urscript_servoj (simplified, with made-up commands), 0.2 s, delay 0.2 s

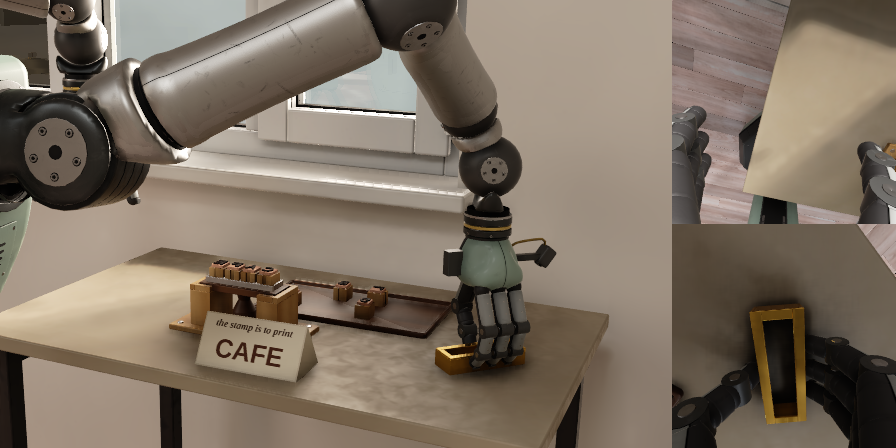R joints -8 119 -22 98 -58 24 -114, 366 -626 23, -3 -1 -100, -81 -58 4, 34, tips 0 -28 145, 23 24 146, 0 24 146, -23 24 147. L joints 128 5 -117 86 -69 39 -100, 538 0 151, 0 0 -100, 0 -100 0, 126, tips 0 76 145, 23 -74 147, 0 -74 147, -23 -74 147. Torso joints 567. Camera -778 -679 461, 95 20 -24, 22 -98 2
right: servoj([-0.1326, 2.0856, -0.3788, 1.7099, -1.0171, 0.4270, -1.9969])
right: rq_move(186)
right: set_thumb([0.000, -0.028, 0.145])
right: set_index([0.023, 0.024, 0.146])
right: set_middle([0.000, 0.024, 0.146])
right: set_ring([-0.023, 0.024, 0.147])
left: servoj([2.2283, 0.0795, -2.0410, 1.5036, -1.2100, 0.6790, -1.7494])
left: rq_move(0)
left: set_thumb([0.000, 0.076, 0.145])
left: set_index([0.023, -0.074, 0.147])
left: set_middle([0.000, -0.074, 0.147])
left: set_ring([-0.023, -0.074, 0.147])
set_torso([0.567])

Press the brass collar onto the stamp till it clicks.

right: servoj([-0.1237, 2.0928, -0.3754, 1.7210, -1.0270, 0.4311, -1.9814])
right: rq_move(220)
right: set_thumb([0.000, 0.015, 0.121])
right: set_index([0.023, -0.001, 0.137])
right: set_middle([0.000, -0.002, 0.136])
right: set_ring([-0.023, -0.002, 0.136])
